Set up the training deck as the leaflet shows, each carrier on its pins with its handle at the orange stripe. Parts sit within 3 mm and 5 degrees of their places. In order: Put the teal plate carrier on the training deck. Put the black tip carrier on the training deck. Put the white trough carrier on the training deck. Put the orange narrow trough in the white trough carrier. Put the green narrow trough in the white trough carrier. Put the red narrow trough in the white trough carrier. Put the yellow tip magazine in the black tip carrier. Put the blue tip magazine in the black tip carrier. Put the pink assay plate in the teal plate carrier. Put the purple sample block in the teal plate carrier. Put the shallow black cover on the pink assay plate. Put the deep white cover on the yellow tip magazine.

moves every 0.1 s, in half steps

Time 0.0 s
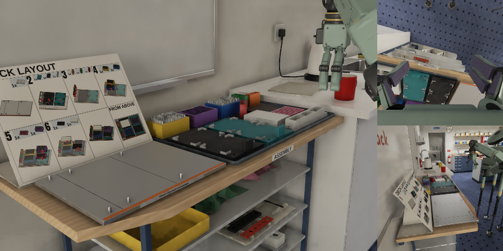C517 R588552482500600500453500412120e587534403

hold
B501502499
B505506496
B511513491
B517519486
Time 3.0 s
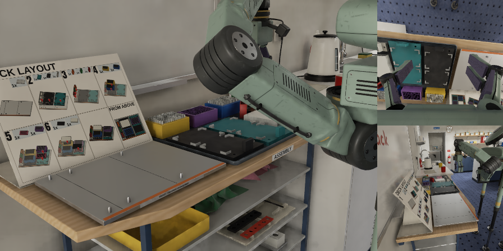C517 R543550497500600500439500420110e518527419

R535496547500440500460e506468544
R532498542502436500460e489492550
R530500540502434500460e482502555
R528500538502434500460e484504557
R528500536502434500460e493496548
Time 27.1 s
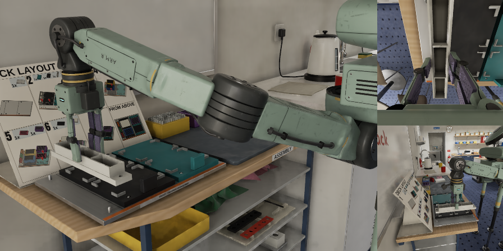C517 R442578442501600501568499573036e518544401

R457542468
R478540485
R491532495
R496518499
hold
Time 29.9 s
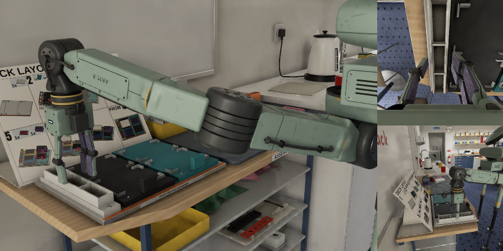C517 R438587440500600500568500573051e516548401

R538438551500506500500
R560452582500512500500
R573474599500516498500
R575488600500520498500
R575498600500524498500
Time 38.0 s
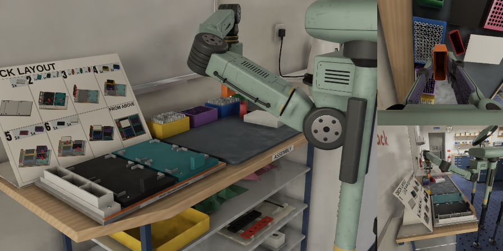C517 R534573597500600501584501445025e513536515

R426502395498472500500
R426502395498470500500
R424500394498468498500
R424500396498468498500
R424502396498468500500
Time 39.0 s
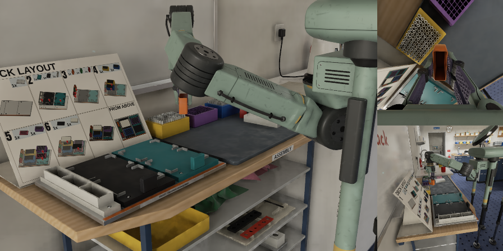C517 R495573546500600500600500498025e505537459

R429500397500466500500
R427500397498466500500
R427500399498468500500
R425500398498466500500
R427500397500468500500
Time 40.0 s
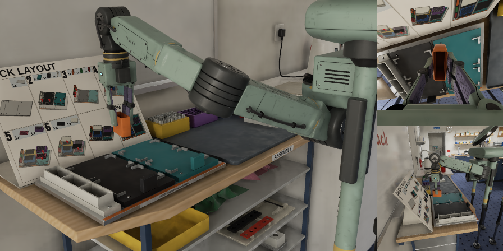C517 R453573489500600500583500555025e514542431

R427500397498474500500
R427502397500476502500
R427502399498480502500
R427506401498482502500
R433510411498484502500
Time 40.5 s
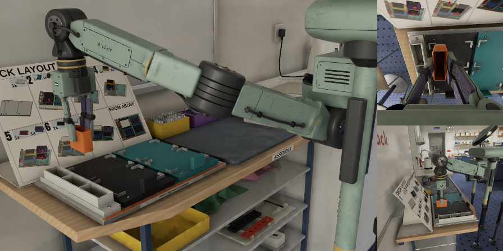C517 R433574463501600501571499571025e513543432

R445518425498490502500
R460520447498496502500
R473522468
R484520484
R493514495
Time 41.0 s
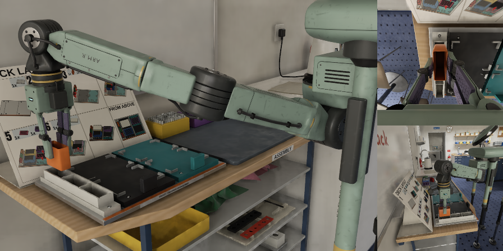C517 R425579452500600500568500573025e509546437

hold
hold
hold
R498508502
R496514503
R496520501
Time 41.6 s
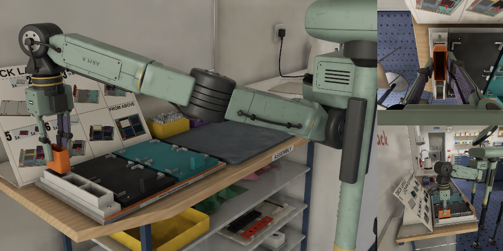C517 R424581452500600500568500573025e509547436

R498520502
R500520500
R500522502
R500520502
R500518500
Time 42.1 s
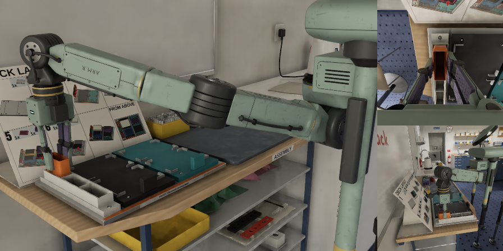C517 R424586452500600500568500573025e510549434

R500510500
hold
hold
R500502500500500500515
hold
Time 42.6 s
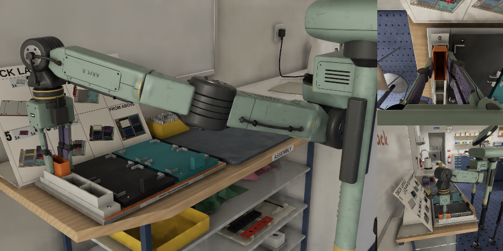C517 R424587452500600500568500573025e510550433

hold
hold
hold
hold
R500492500
R500480500
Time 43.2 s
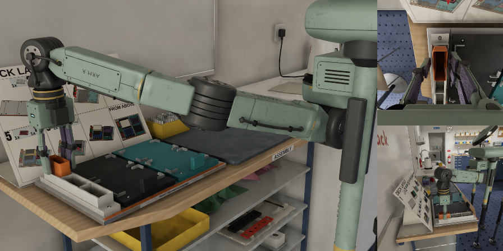C517 R424587452500600500568500573040e510550434

R505462509500500500504
R516444524
R534444552
R552460583
R567480601
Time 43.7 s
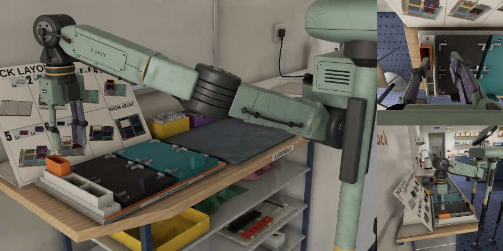C517 R429576460499600500568500573044e512544433

R572490607
R572496607
R572500607
R572500609
R572500609
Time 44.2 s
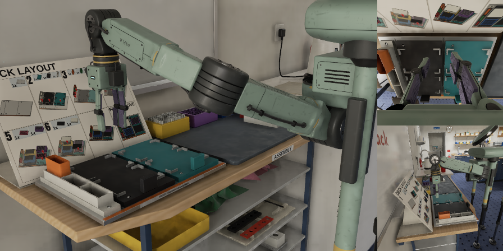C517 R451574490499600499568501573044e514541432

R570500609
R570502609
R572502609
R570500607
R573500611502500498500
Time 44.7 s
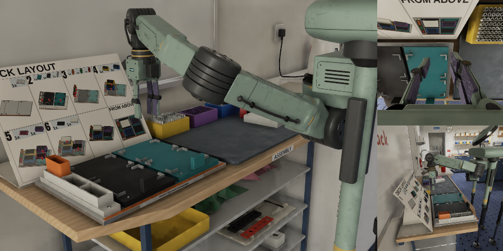C517 R469574515499600499568501573044e511537441

R572500609
R572500609
R573500611
R572502609e478498582
R570500605e472516589
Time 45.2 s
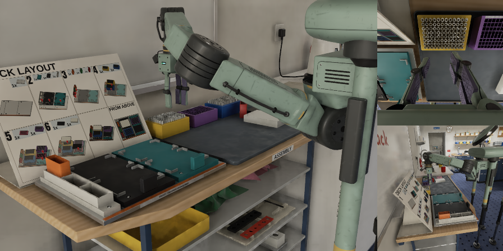C517 R490574547500600499568501573044e506533460

R570500607e479512594
R572500609e492496598
R570500605e502490599
R570500605
R570500607e511500605
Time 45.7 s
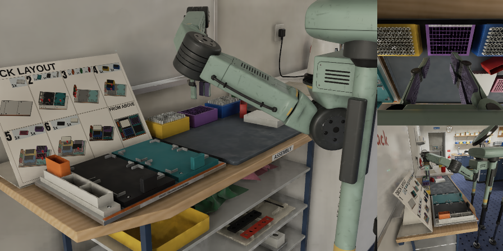C517 R508574572500600499568500573044e505533487

R570500607e512518613
R570500605e520520612
R572502609
R572500609
R570502609
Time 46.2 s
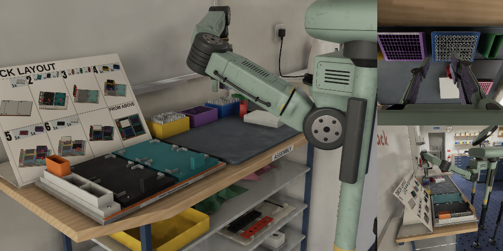C517 R530574603501600499568500573044e514535517

R570506607
R568512603
R560518592
R547526574
R529530548
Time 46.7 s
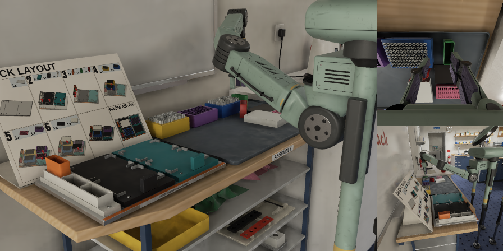C517 R547578627501600499568500573044e533539542

R514530526
R504522512
hold
hold
hold
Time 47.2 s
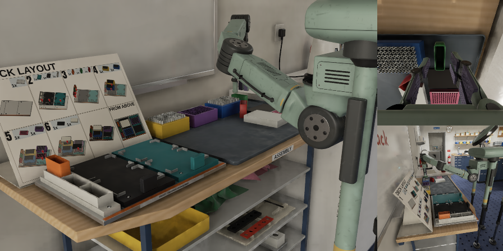C517 R549582631500600500568500573044e534542544

hold
R500510500500498500500
R500522498
R500536498
R500544500
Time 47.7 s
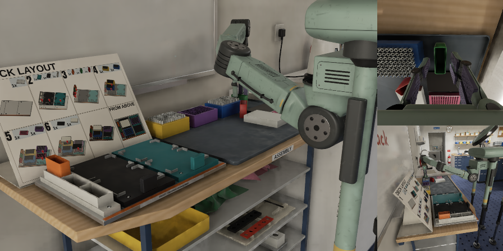C517 R549588631500600500567500574044e532543544

R500536500
R498524500500500500473
R498512500
R500506500
hold
